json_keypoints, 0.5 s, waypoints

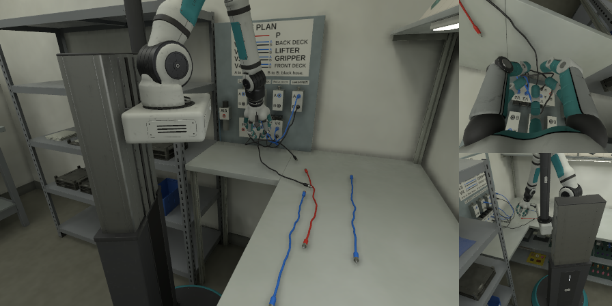R 360 338 204, 13 38 -92, -51 82 26, 38, tips 0 -27 147, 26 -8 147, 16 22 147, -16 22 146, -26 -8 147. Base. Camera 224 -713 530, 1 93 -37, 100 -2 -2
{"arm": {"points": [343.9, 293.0, 314.3, 374.5, 314.6, 196.7, 344.7, 362.1, 211.9], "thumb": [0.0, -27.3, 146.7], "index": [25.5, -8.2, 146.6], "middle": [15.9, 21.8, 146.7], "ring": [-15.7, 21.8, 146.5], "little": [-26.0, -8.4, 146.5]}, "base": [0.0, 0.0, 0.000]}

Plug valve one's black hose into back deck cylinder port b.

{"arm": {"points": [417.2, 249.5, 280.2, 419.5, 296.9, 166.2, 417.0, 343.7, 200.4], "thumb": [0.0, -27.4, 146.8], "index": [25.3, -8.2, 146.5], "middle": [15.5, 21.3, 146.7], "ring": [-16.0, 21.6, 146.4], "little": [-25.8, -8.4, 146.7]}, "base": [0.0, 0.2, 0.000]}
